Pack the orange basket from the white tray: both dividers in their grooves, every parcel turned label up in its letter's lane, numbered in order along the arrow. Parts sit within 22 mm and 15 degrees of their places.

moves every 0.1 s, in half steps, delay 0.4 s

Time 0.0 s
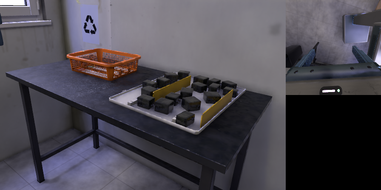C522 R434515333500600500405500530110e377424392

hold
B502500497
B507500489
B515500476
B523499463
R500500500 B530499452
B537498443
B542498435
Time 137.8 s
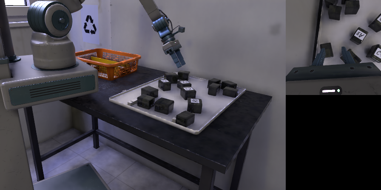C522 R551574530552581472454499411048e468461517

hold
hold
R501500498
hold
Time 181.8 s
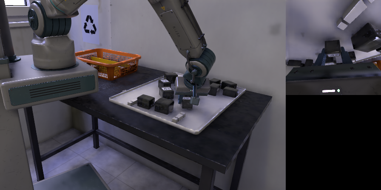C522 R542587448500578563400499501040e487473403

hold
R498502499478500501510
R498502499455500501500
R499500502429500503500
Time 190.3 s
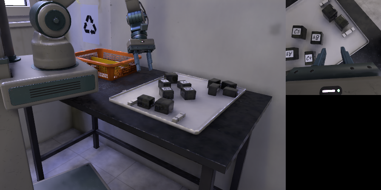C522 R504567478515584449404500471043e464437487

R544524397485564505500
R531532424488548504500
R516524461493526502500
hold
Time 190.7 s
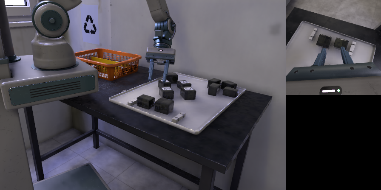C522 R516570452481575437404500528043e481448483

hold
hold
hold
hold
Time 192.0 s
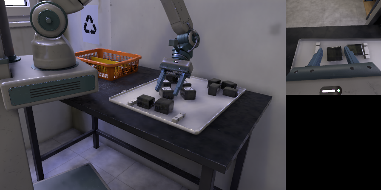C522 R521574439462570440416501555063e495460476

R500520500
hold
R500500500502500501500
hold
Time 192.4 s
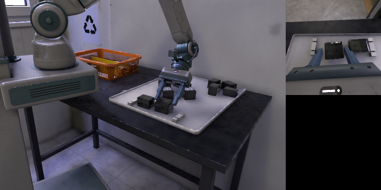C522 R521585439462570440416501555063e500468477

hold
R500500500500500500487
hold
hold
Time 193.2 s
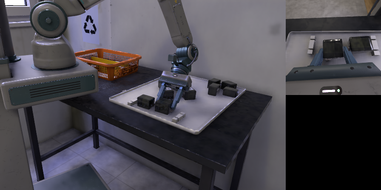C522 R521588440461571441416500555055e501470477

R540434512572474464500
R559446519583472461500e422406365
R569462520582472465500e445448366
R573476521581472469500e469488364
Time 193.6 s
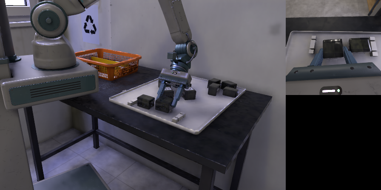C522 R522584440466576445415500552055e498463474

R575486522581472475500e490524352
R574490519584474478500e505556347
R561522519582474482500e522600334
R544560513579476485500e532646329
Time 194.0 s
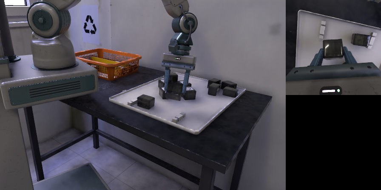C522 R531573443494599489406499535055e483444450

R525576509563482490500e529650362
R511564504542490494500e517616415
R502536505520494496500
R499516502
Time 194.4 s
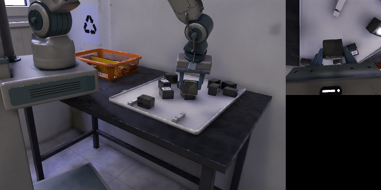C522 R545573447505590543401499515055e484454421

hold
hold
R499500502476500502510
R499502502450500504500
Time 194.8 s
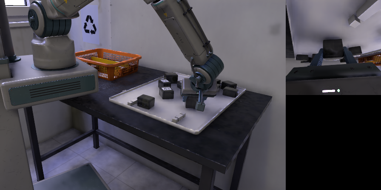C522 R548585448504571570400500505055e489477401

R501500504424500505500e528404645
R499502502413500506500e526412674
R499498502409500506500e525434691
R499498502409500504500e522466692
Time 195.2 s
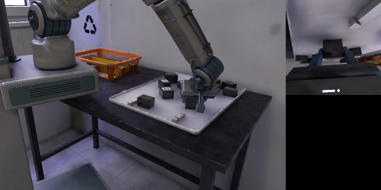C522 R548586448503575566400500505065e489476403

R501498503407500506500e522498692
R500500500403500506500e522530686
R502500501403498504500e522560679
R503498499408498504500
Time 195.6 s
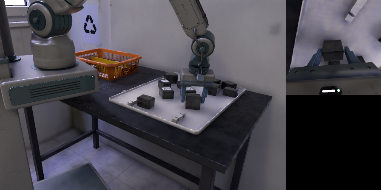C522 R548586448499599517400499505065e494459435

R504496501432498502500
R504496501464500500500
hold
hold
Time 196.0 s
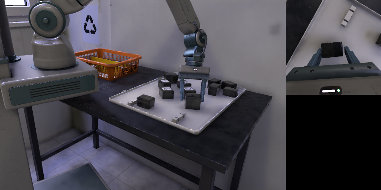C522 R548586449496589454400499506065e498463471

R499500502500500500487
hold
R498500499
hold
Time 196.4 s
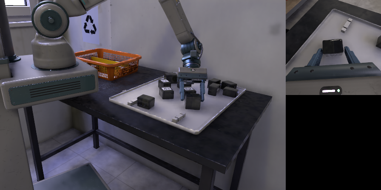C522 R548585449496571429400500506065e499473487

hold
R501494498520500498496
R501484498549500498500
R497480497577500497500e476408362
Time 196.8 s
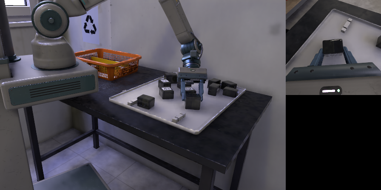C522 R548585449496571430400500506055e499473487

R498484495591500496500e472420342
R501492498596500493500e473450329
R501500496594500492500e479484317
R502504494593500494500e482518309
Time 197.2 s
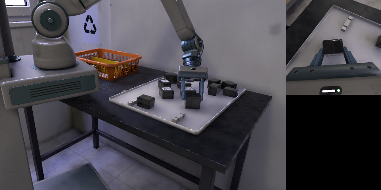C522 R548584449496580440400500505055e498467480

R501512496593500494500e486554309
R503518499596500493500e484592304
R503518499583502493500e481606328
R503514499565502495500e483600373
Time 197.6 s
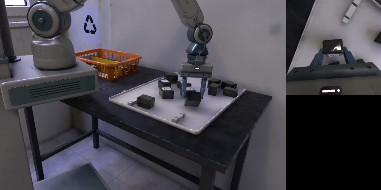C522 R547583448499600500400499505055e494456447

R501510503537500496500
R501506504516500497500
hold
hold
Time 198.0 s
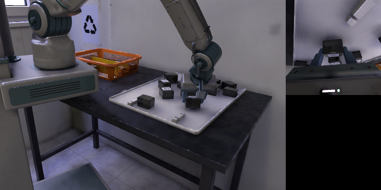C522 R548586447502581558400499505055e491470410

R499504504478500503510
R499506504454500503500
R499504508430498505500
R499500504418498505500e528410675
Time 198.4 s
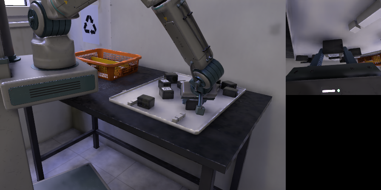C522 R548587447504570571400500505055e489479401

R502496505416498503500e523430688
R503496503425500503500e515458675
R504496501449500501500
hold
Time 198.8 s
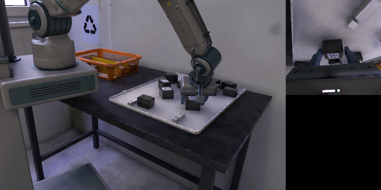C522 R548588448501587549400499505065e493468416

R499498497494500500500
R499500497
R500498500
R497466501497502501500
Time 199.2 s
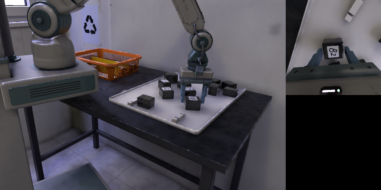C522 R548587449500600503400500504065e496458448

R494424500497508501500
R476402502489534502500
R453408501477564505500
R435442503468588512500
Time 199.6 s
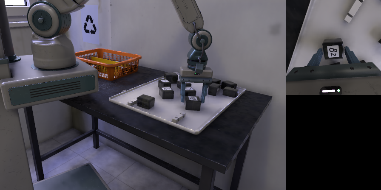C522 R548587448500600500400500504065e496458450

R425476502466602520500
R422504498467608527500
R420512498472610533500
R420512500479610537500
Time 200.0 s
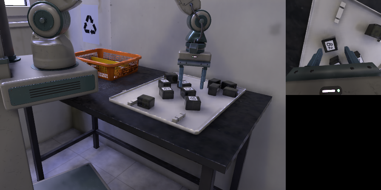C522 R543570448497600492404500527065e486447458

R420512500486608540500
R422512500496608543500
R422514500503608541500
R430522499509596535500
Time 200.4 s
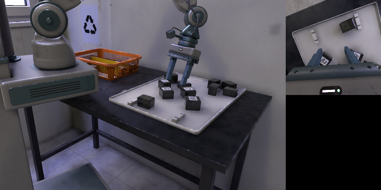C522 R528568448470594482447500585065e486449472

R443532499512578527500
R466526499509548516500
R487512500
hold
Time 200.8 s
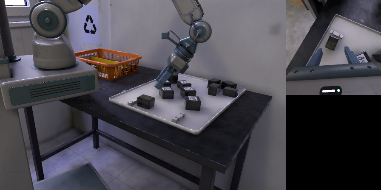C522 R512570449441580512521500598065e495457467

hold
R501500498500500500490
hold
R500502500
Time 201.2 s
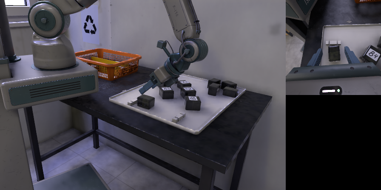C522 R504575448441571540556500583065e499462458

R501524498
R503554499500502500500
R503564497
R501556498
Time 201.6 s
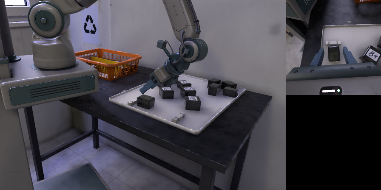C522 R504575448441571540556500583055e499462458

R500534500
hold
R500502500
hold
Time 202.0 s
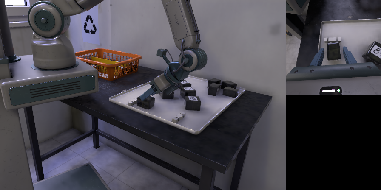C522 R504583448441570540557500582055e503468456

R500500500500500500484
hold
hold
hold
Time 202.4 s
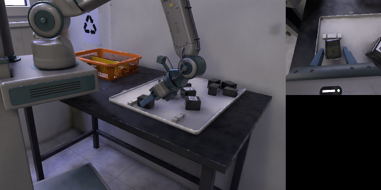C522 R504588448442571540557500582055e505472456

hold
hold
R500498500499502497500
R500478500490512486496
R502454501474526470500
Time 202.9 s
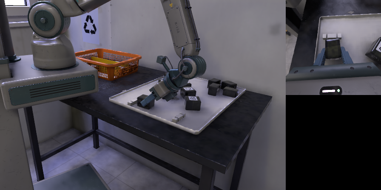C522 R505588448442571540557500582042e505472456

R514444503457540453500
R530448506443552446500
R548466508434556447500
R556484509429554454500
R558498510428550464500e452494632
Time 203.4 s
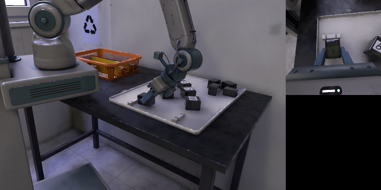C522 R505584448452579539564500577042e499462457

R556504511433546473500e471534655
R552508510436542478500e479576683
R542520508434542483500e480628703
R532534507432542489500e478670698
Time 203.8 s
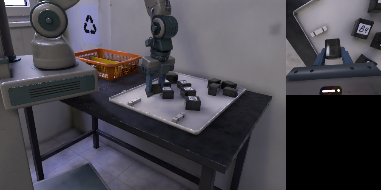C522 R513576449495600508588501548042e480443473

R522540503434540494500e480684660
R513538500448530497500e486662607
R504528499465520498500e492616561
R501516498483510500500e497560527
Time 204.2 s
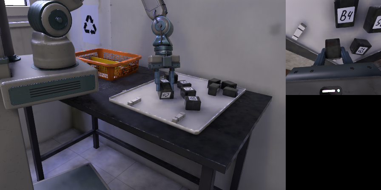C522 R522578451506593463599501517042e474456507

hold
hold
R499508497526500498510
R499508497552500497500
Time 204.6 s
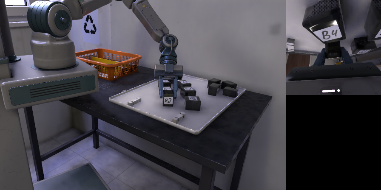C522 R525585452497573431600499495042e471488531

R499508496573500496500e567350350
R499502496580500494500e563360319
R501498498582500495500e557386300
R501496496582500495500e548420301
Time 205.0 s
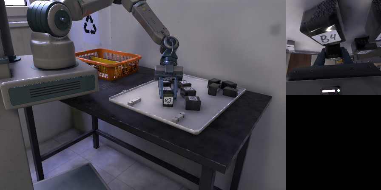C522 R525586452496574433600500493044e472486530

R501498498583500493500e544462325
R502500501586500492500e546498338
R504500501587498492500
R503500497587498492500
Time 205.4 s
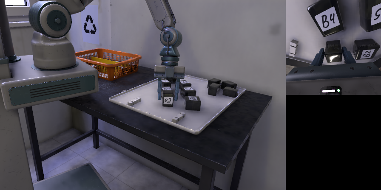C522 R525587452498598480600500493052e485459497

R501500498583500493500
R501498498559500495500
R500498500529500497500
hold
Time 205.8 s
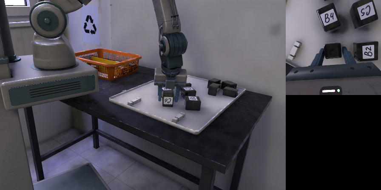C522 R525587451502593537600500493052e495457463

hold
R501500498500500500487
hold
R500500500498500499500
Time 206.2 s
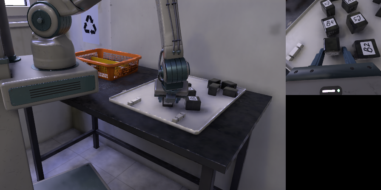C522 R526586451505571571600500494052e501467442

R499490502476500502500
R499478502446500504496
R498476506423500507500
R497484503413500508500e440434648
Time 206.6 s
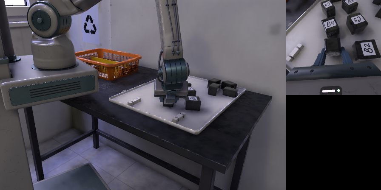C522 R526586451505570571600500494042e501467442

R499492502413500508500e444458642
R503498503416500505500e455492647
R503502503418500505500e462532669
R503510503416500505500e463576697
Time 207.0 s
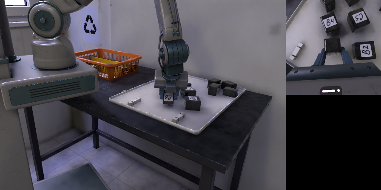C522 R525584451503589546600500493042e494456458

R503514503413498506500e457620709
R503514503416498505500e450646692
R502512501429500503500e449648652
R503510499449500501500e461620599
